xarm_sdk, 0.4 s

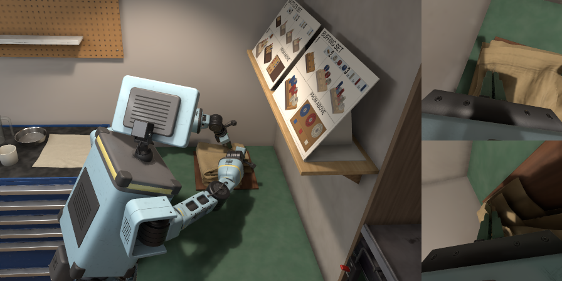R 717 201 76, 60 55 -58, -42 -40 -82, 4. L 718 340 67, 50 4 -86, -24 -95 -18, 2. Base. Camera -190 -1099 1241, 40 73 -56, 89 -45 4
right.set_servo_cartesian([717.4, 200.7, 76.2, -125.1, -0.6, -47.2])
right.set_gripper_position(30)
left.set_servo_cartesian([718.1, 340.0, 67.3, -168.0, -27.9, -19.5])
left.set_gripper_position(19)
base.move(0.0, 0.0, 0.0)

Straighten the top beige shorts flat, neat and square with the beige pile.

right.set_servo_cartesian([717.4, 200.8, 76.0, -125.2, -0.5, -47.3])
right.set_gripper_position(0)
left.set_servo_cartesian([718.9, 340.6, 68.2, -167.9, -27.9, -19.6])
left.set_gripper_position(235)
base.move(0.0, -0.1, 0.0)
